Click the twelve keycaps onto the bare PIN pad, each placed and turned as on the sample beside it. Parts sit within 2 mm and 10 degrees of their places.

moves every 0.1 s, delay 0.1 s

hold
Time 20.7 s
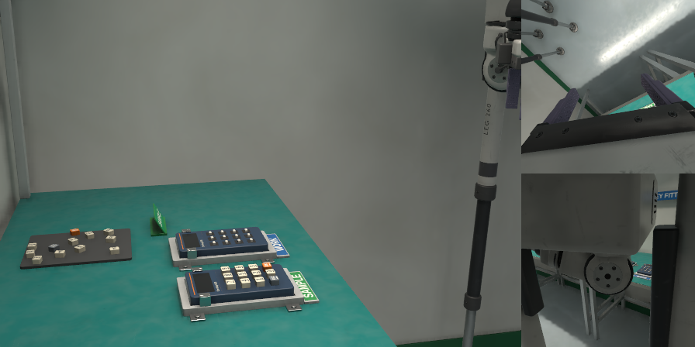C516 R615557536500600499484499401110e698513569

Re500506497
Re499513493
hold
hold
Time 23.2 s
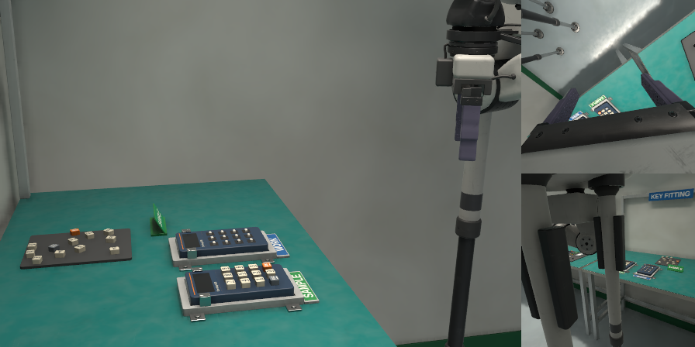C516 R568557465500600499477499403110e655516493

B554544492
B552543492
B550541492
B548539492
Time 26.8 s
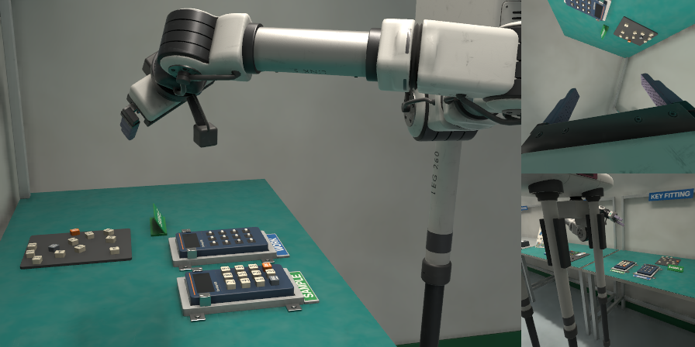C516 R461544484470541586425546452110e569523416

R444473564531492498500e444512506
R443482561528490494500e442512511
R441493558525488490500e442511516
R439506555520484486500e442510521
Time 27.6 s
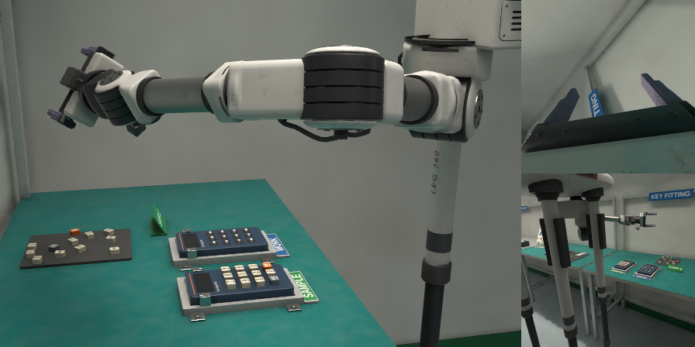C516 R413544532440504580458584465110e522530429

R467555523483483486500e465501530
R476553517479485487500e470499529
R485553512476488488500e474498528
R492549507474490488500e476498528
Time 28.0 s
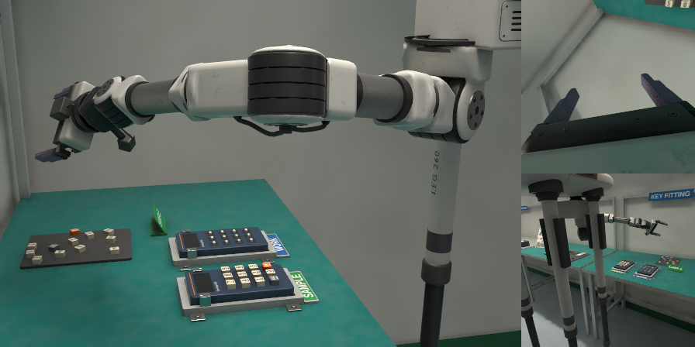C516 R401566541428534560486577438110e507531441

R499545504474493489500e479497527
R505541502475495489500e481496527
R509536500476497489500e483497526
R512531499477498488500e485498524
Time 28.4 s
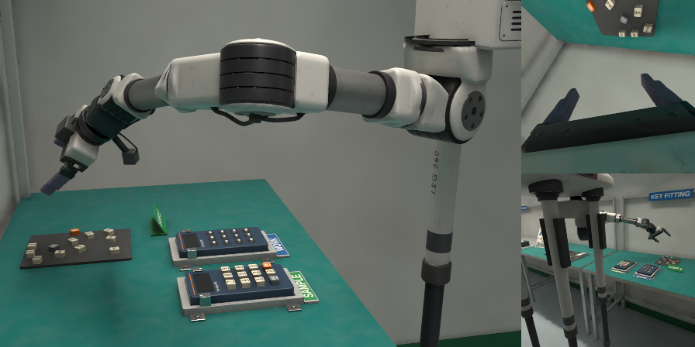C516 R401585543431563536503551414110e498530452

R515527498479499489500e487497523
R516522498481500490500e489497521
R516518498483501490500e491499518
R516514498485501491500e492498517
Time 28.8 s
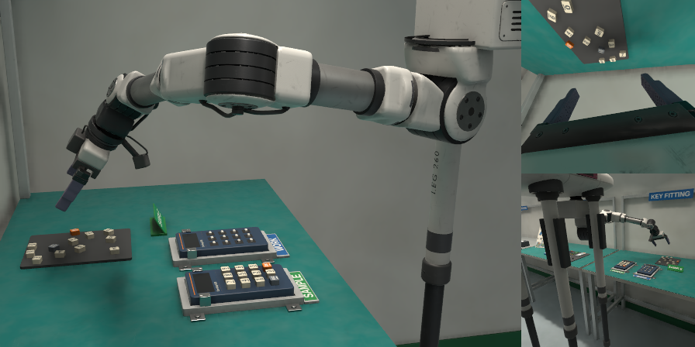C516 R407595542442580514509523403110e493529461

R515511498487501492500e493499515
R512508498489501493500
R510506499492501494500
R507504499494501496500
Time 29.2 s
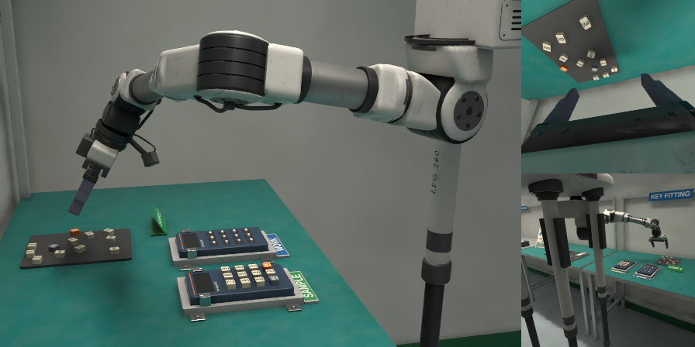C516 R413600542452588500509505401110e490529468

R504502499496501498500
hold
hold
hold
R495501500500500500460
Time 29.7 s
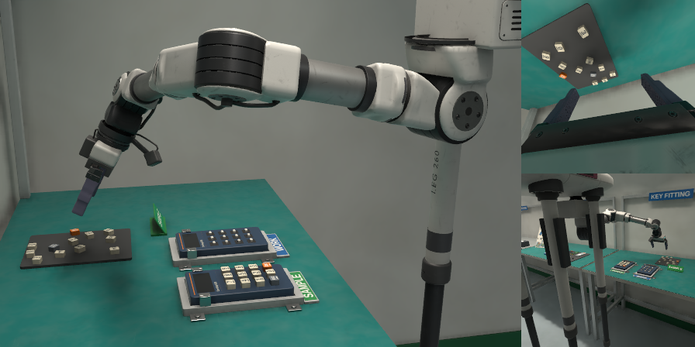C516 R414600541454589496508500400110e489528470

R489504499500500500460
R481507497500500500460
R475510496
R469514495
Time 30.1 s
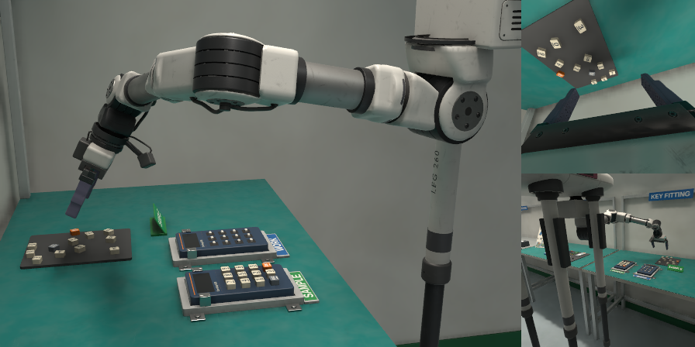C516 R410602541454589496508500400110e488530471

R465517495501499501460
R465521495501499501460e492518518
R468524496500500501460
R476525496500500501460
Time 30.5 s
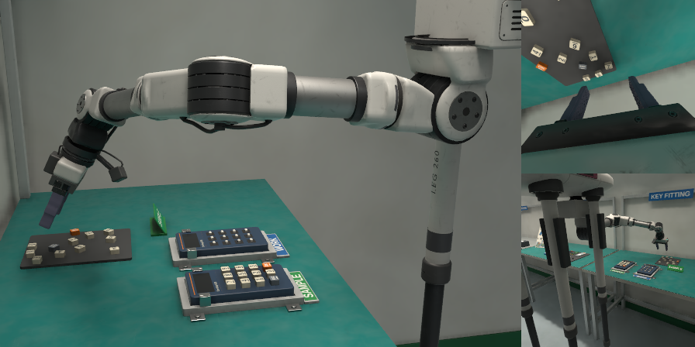C516 R396609539454589496509500400070e485538477

R485524497500500501460
R493519499
R497514500500500500466
hold
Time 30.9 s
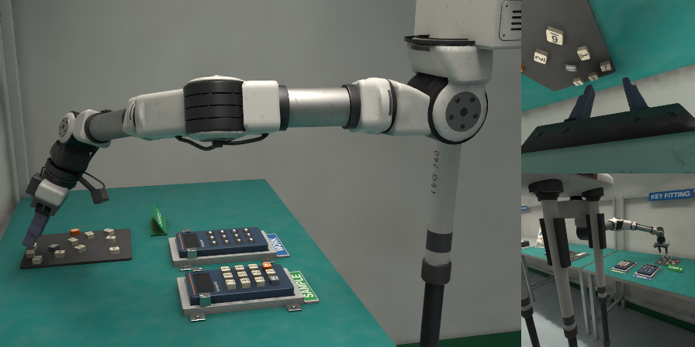C516 R389618537453588496509500400043e483546482

R500502500
hold
hold
R501505499
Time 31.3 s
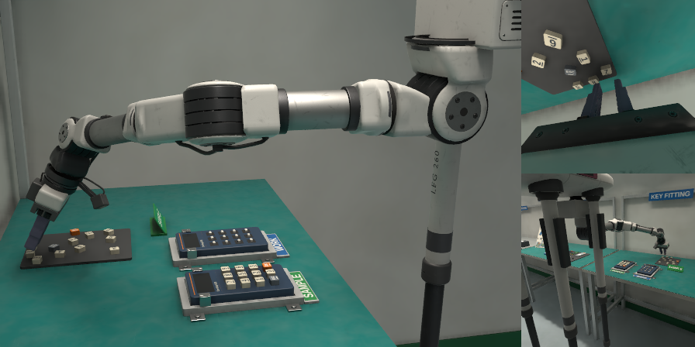C516 R389620538454589496509500400023e483547483

R501511499
R501514499
R500512500
R500508500
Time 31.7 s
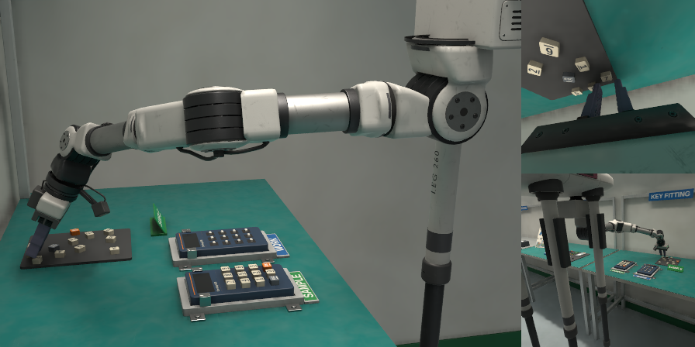C516 R389625537454589496509500400023e483549483

R501506500
Re500499500
R500501500
hold
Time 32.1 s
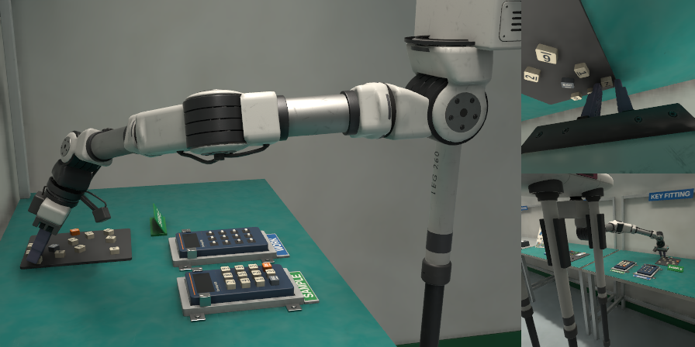C516 R389627537454589496509500400023e483550483

R500499500499500500477
R500500500
hold
hold
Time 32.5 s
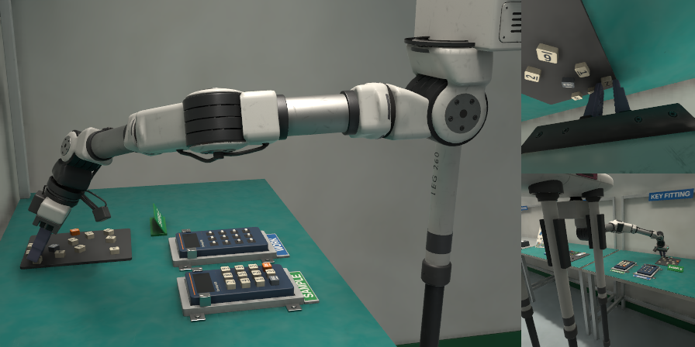C516 R389626537454589496509500400017e483550484

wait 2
R500493500
R502485500500503500500
R509476501501512500500
R517473503501522500500e509482469
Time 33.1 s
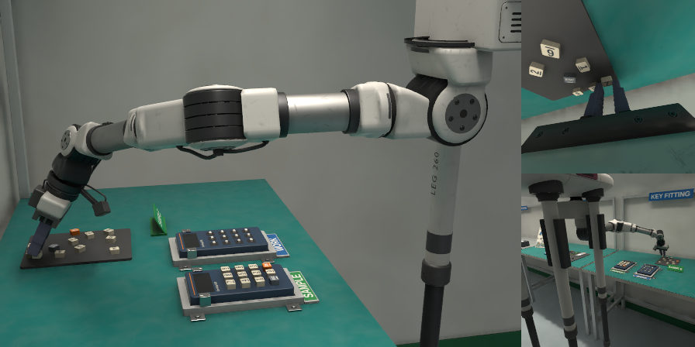C516 R390622537453588497505500400017e483549482

R526474505500531500500e513483462
R532479506500537500500e515488461
R537484506500540499500e517497461
R539486506501541499500e516500466
